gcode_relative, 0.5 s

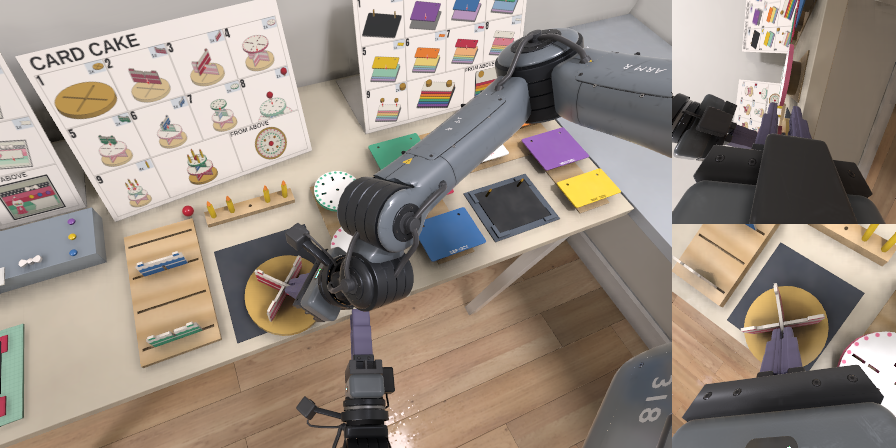R 402 -62 50, 52 15 -84, 29 -96 0, 3. L 297 -101 18, 67 -74 0, 0 0 -100, 20. Base. Camera 231 82 646, 30 -41 -86, -75 -65 5

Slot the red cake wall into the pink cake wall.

T1 G91 G1 X0.0 Y0.0 Z0.0 A0.0 B0.0 C0.0 S18.2
